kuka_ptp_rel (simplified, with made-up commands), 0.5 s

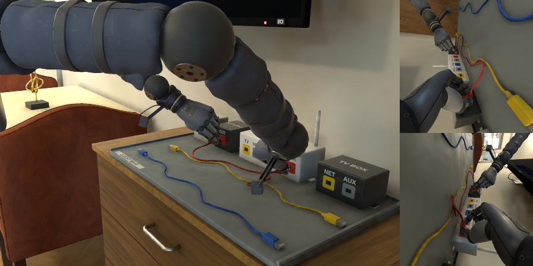R joints 93 55 -132 76 24 29 3, 652 -321 902, 76 8 -65, -2 100 9, 0, tips 18 40 124, 17 64 125, 6 45 63, -10 43 56, -22 42 51. L joints 89 14 -122 73 60 -2 -14, 670 -50 900, 68 -11 -72, 10 99 -6, 2, tips 15 -35 124, 19 -58 125, 7 -45 63, -10 -43 56, -22 -41 51. Torso joints 717. Base. Camera -27 -876 1247, 59 75 -29, 79 -61 0

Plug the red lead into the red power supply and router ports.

R: PTP_REL {A1 -0.02, A2 -0.05, A3 0.00, A4 -0.06, A5 0.01, A6 0.01, A7 0.02}
R: SET_thumb({thumb_x -1.4, thumb_y -0.3, thumb_z 0.2})
L: PTP_REL {A1 0.04, A2 -0.05, A3 -0.12, A4 -0.08, A5 0.07, A6 0.11, A7 0.03}
L: GRIP(0.0)
L: SET_thumb({thumb_x 1.7, thumb_y -7.4, thumb_z -5.1})
L: SET_index({index_x 1.8, index_y 6.4, index_z -5.0})
